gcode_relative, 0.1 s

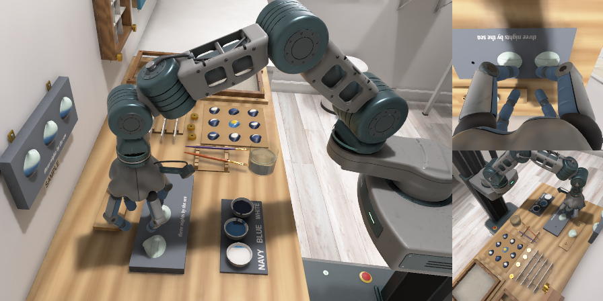R 669 140 66, 0 0 -100, 66 75 0, 54, tips 0 -37 158, 35 0 158, 0 36 158, -36 0 158. Base. Camera 502 620 670, 1 -77 -64, -99 -7 8

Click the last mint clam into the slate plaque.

G91 G1 X13.7 Y-17.7 Z1.9 A0.0 B0.0 C0.0 S58.5
